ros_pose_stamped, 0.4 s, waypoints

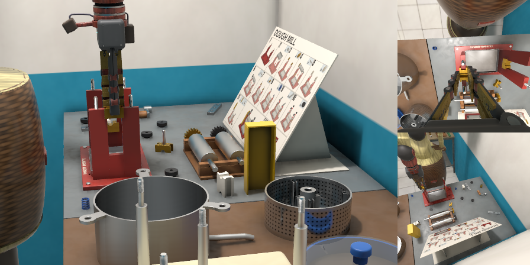R 343 -107 174, 0 0 -100, 11 99 0, 21. Camera 126 -1412 523, 28 91 -30, 95 -30 -1
pose: {position: {x: 0.3430, y: -0.1072, z: 0.1742}, orientation: {x: -0.055, y: -0.998, z: -0.002, w: 0.001}}
gripper: {position: 0.0205}

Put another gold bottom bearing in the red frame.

pose: {position: {x: 0.3439, y: -0.1077, z: 0.1191}, orientation: {x: -0.049, y: -0.999, z: -0.002, w: 0.004}}
gripper: {position: 0.0107}
